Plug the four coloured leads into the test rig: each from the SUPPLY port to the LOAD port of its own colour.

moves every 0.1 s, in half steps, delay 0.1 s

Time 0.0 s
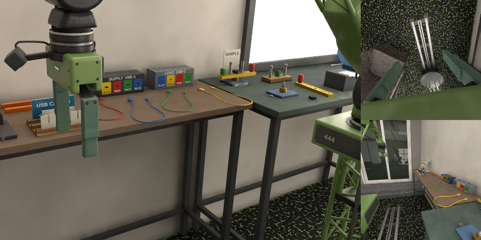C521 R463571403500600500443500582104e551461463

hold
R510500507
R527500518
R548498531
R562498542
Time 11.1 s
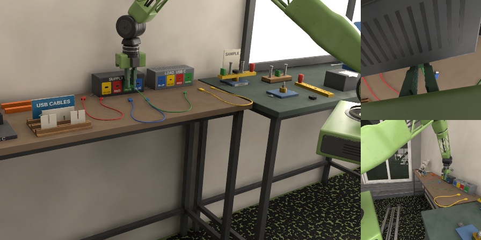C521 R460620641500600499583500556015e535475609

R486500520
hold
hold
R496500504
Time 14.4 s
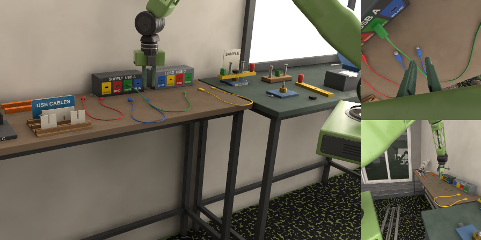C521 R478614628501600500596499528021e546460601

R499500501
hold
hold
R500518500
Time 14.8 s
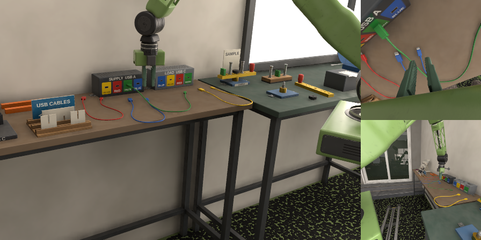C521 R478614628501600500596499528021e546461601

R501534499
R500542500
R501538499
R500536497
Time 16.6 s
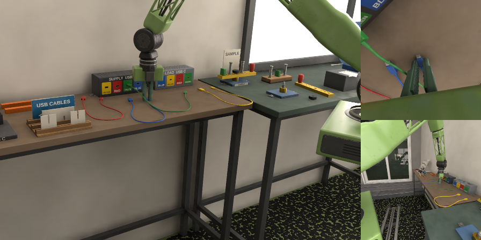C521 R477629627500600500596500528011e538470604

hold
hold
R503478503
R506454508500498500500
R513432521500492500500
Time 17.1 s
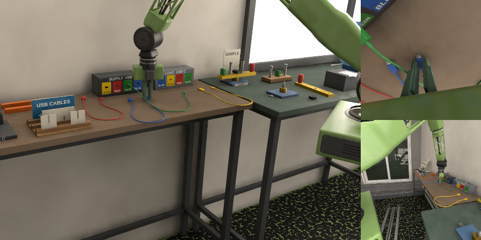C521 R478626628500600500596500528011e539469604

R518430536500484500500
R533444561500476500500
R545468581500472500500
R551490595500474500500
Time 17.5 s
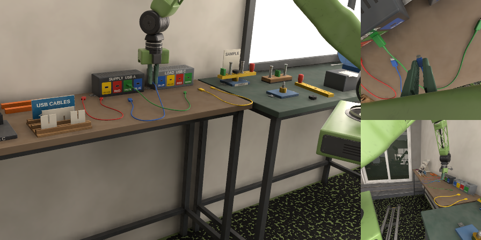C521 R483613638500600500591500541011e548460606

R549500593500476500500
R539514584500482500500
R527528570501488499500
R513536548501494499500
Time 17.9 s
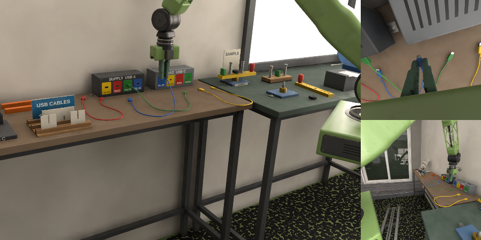C521 R492614656500600500584500554011e554460618

R501532528
R497520511
R499508504
hold
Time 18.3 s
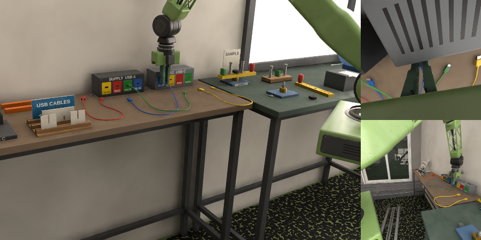C521 R493620662500600500583500556011e553465624

hold
R497500503
R497498506
R496500507
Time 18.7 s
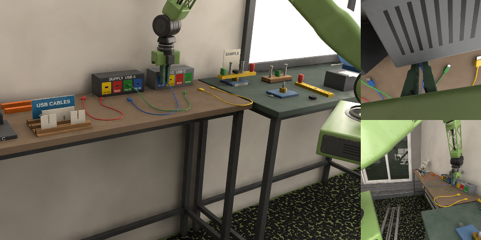C521 R493620662500600500583500556011e553465625

R496500507
R493500510
R490500513
R489500517
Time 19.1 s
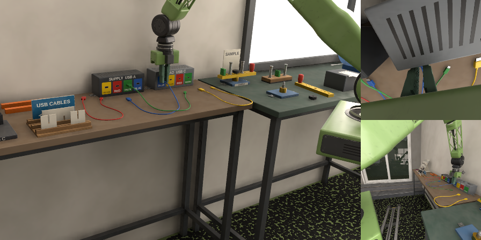C521 R492620663501600500583500556011e552466625

R488500519
hold
R490500513
R495500506
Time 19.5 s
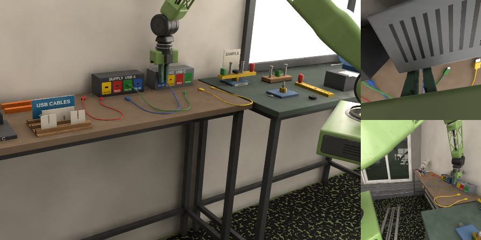C521 R492620664501600499583499556011e552467626

R500500500
hold
hold
R500500500
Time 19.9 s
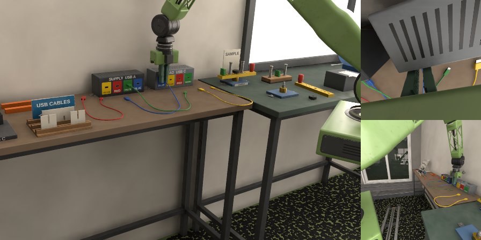C521 R492620664500600500583500556011e552466625

hold
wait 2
R500500500500500500510
hold
hold
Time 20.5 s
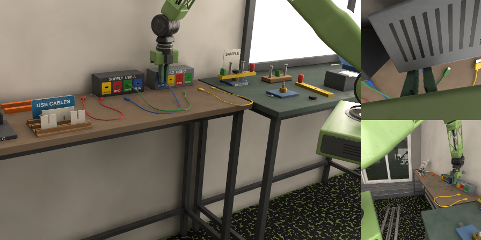C521 R492620664500600500583500556016e552466625

hold
R500498500
R501486501
R503472500500502500500
R517464497500514500500
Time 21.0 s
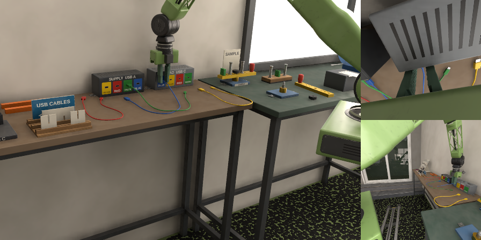C521 R492619664500600500583500556021e553465625

R534466491500528500500
R555478483500540500500
R569490477500548500500
R570504478500550500500
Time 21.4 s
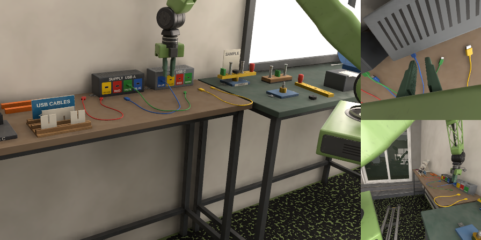C521 R498612662500600500592500540021e559458623

R565510481500548500500
R552518483499536499500
R538522489499524499500
R521518495500514500500
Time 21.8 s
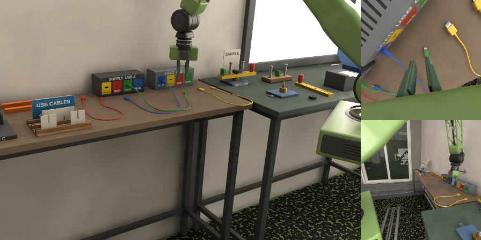C521 R512614658500600500600500508021e564454622

hold
hold
hold
R500522500
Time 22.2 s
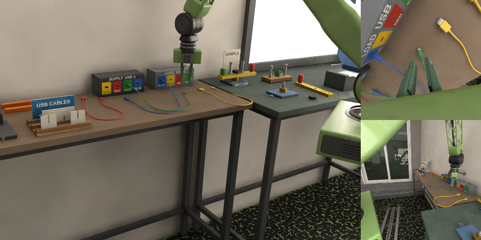C521 R515616657500600500600500501021e564454623

R500542500
R500552500
R500546500
R500534500
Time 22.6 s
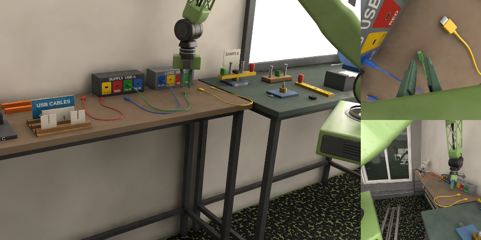C521 R514623657500600500600500501021e560459626

R500526500
hold
R500504500
R500504500500500500479
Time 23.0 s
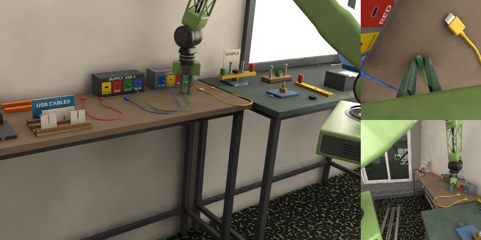C521 R515629657500600500600500501021e558462627

hold
hold
hold
hold
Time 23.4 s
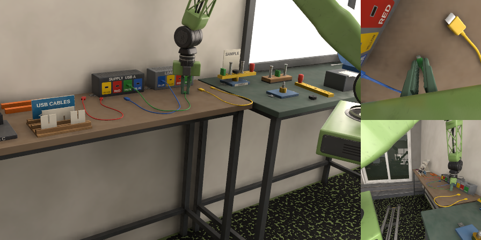C521 R515629657500600500600500501011e558462628

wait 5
R501500499
hold
hold
hold
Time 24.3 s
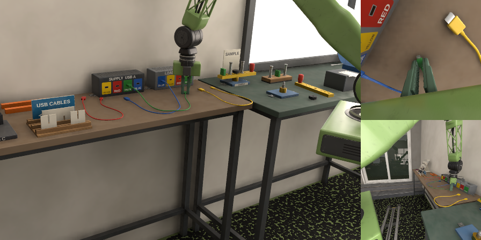C521 R515629657500600500600500501011e558462628

R502482504500496500500
R505464513500488500500
R511452527500472500500
R515454539500458500500
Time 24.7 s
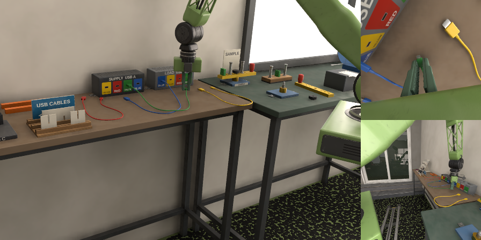C521 R515624659500600500600500508011e560460627

R521468556500448500500
R527480567500444500500
R526496569499450499500
R519504562500462500500
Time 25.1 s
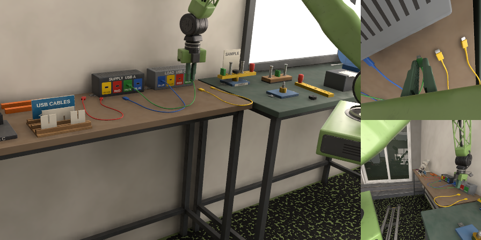C521 R520618671500600500590500544011e567456631

R507510551500480500500
R501510537
R499506521
R500504506503500500500
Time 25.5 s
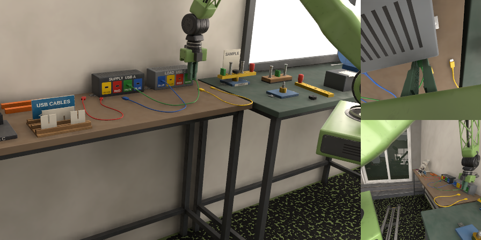C521 R522620681500600499583500555011e569460638

hold
R499500499
hold
hold
R499500504
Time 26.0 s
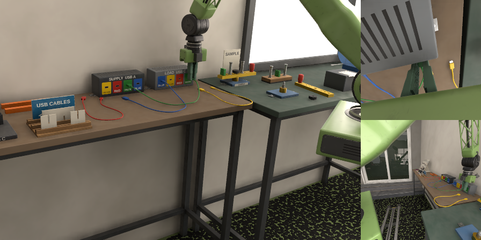C521 R522620681500600501583500555011e569460638

R497500506
R496500507
R495500509
R493500510
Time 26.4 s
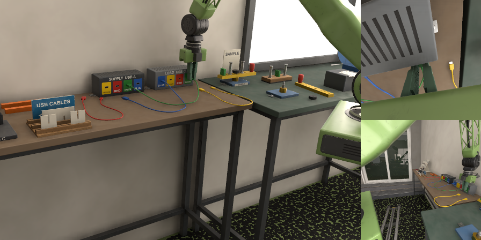C521 R521620682500600500583500555011e569460639

R490500513
R488500516
R488500519
hold
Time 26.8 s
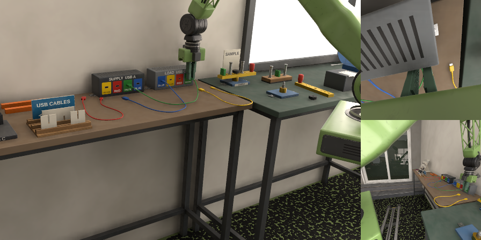C521 R520620683501600500583500555011e569461640

hold
R495500506
R499500501
R500500500501500501500
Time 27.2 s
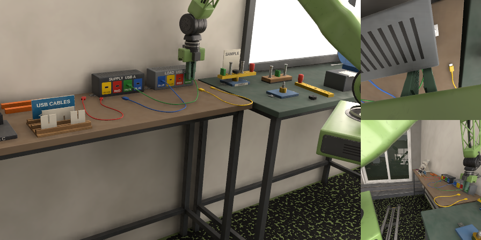C521 R520620683501600499583500556011e569461640

hold
hold
R503500500500500500510
hold
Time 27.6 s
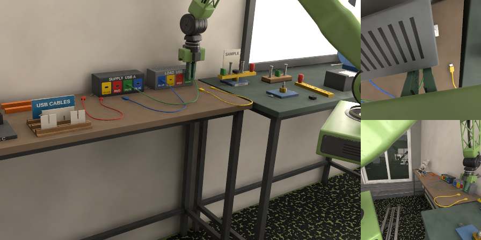C521 R520620683500600500583500556011e569461640

R500500500
hold
R499490499
R500472497
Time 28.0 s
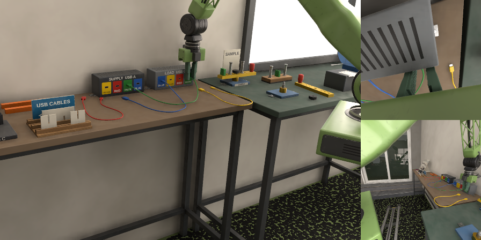C521 R520620683500600500583500556021e569461640

R485460486500500500504
R461466466
R438478447500496500500
R425490434500494500500
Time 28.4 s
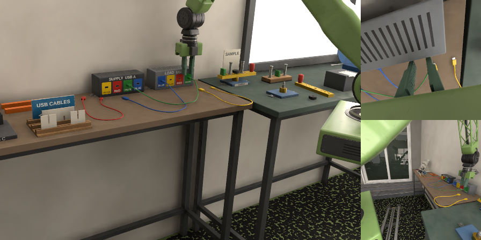C521 R515613678500600500583500556025e569458635

R419496429500492500500
R417502425500492500500
R417500425500490500500
R416500426500488500500
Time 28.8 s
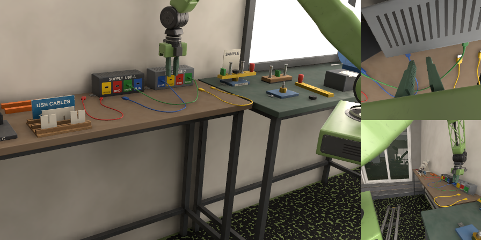C521 R498612663500600500579500561025e560459625

R416502426499488501500
R416500426499488501500
R416500426500490500500
R417500425500490500500
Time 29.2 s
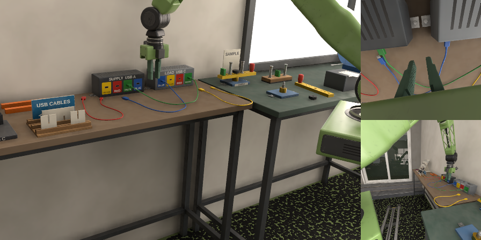C521 R480612647500600500574500568025e550462614

R419506429499490501500
R423512433499492501500
R433518442500494500500
R449520452
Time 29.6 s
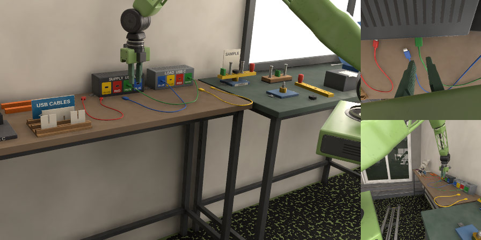C521 R463614632500600500569500572025e540467604

R468516470
R485508486
hold
hold
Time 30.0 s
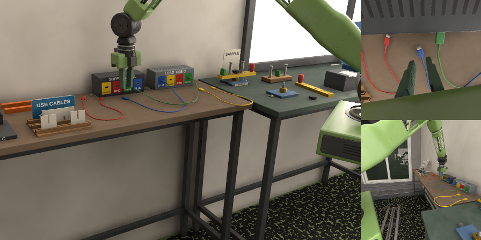C521 R457616627501600500569500573025e535472600

hold
R501520501
R500540503
R499552501
R500544500
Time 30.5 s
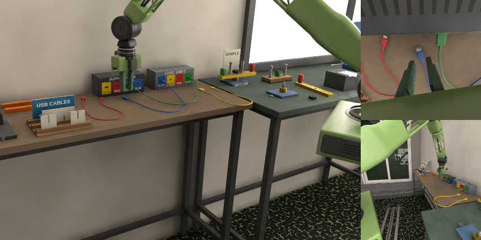C521 R457621627501600500569500573025e533474601

R500534500
R500526500
R500512500
hold
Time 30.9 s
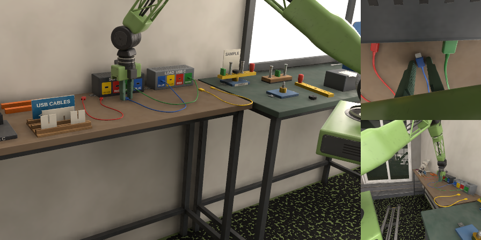C521 R457628627501600500569500573025e530479602

R500502500500500500475
hold
hold
hold
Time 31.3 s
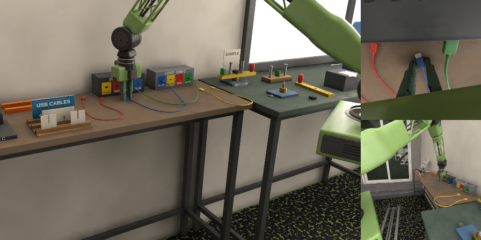C521 R457629627500600500569500573016e530479602

hold
hold
hold
hold
R503480503500502500500
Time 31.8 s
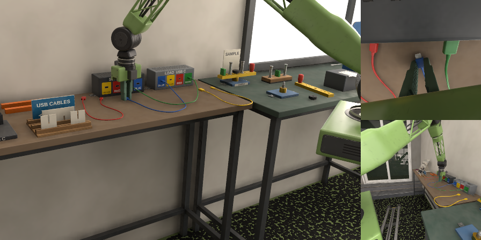C521 R457629627500600500569500573015e530479602

R507458507500504500500
R515436514500510500500
R523432525500516500500
R541446544500522500500
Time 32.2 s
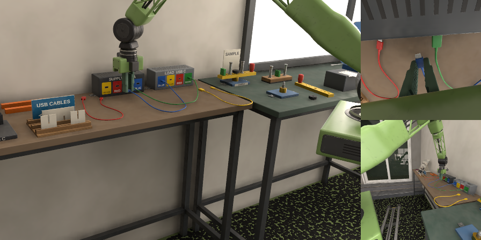C521 R459619629500600500572500569015e534474602

R554468559500524500500
R548502562499520499500
R536524556499514499500
R517536541
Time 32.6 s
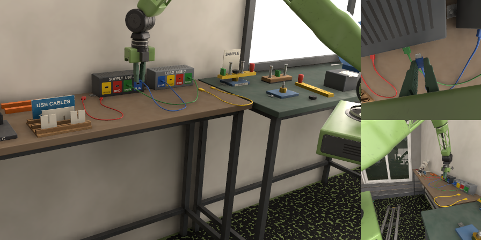C521 R470616643500600499583500556015e542468610

R505530524
R499516510
hold
hold
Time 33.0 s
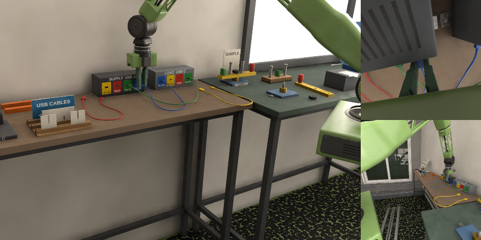C521 R470620646500600499583500556015e541471613

hold
R497502503
R496500504
R496500507
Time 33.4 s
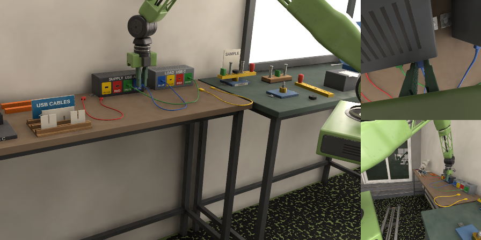C521 R470620646500600499583500556015e541471613

R496500507
R493502510
R490500513
R488500519
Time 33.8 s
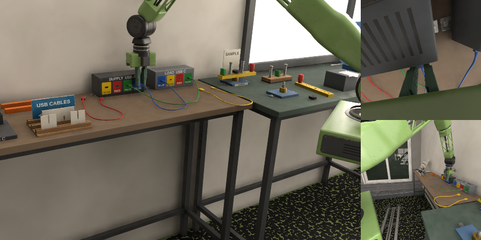C521 R469620647501600499583500556015e540472614

R486500520
R489500514
R492500512503500503500
R495500506
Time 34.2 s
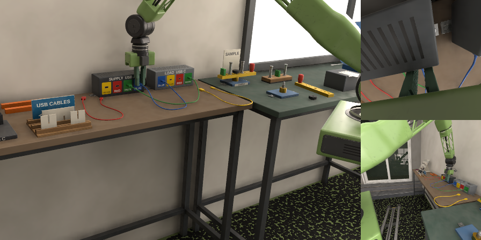C521 R468620648501600498583500556015e540473615

R500500500
R501500499
hold
hold
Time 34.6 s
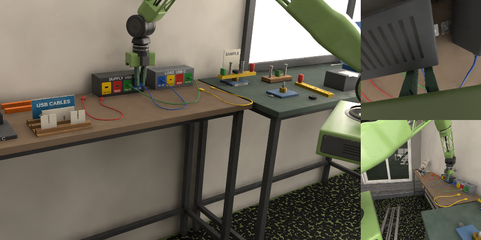C521 R468620649500600499583500556015e540472614

R500500500500500500500
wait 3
R500500500500500500510
hold
R501500499
hold
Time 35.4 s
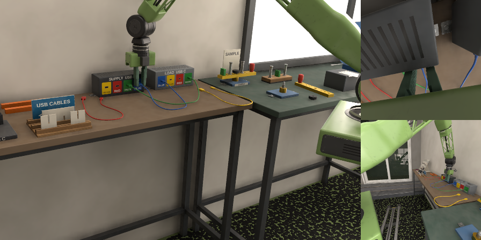C521 R468620648500600499583501556025e540473614

R500492500
R499476499
R490464490501504499496
R470464474501512499500
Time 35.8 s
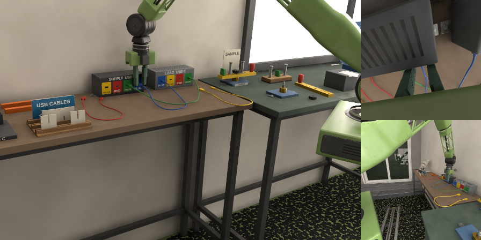C521 R468618648500600499583500556025e541471614

R446476458500520500500
R429488447500528500500
R422496440500534500500
R419502437500536500500
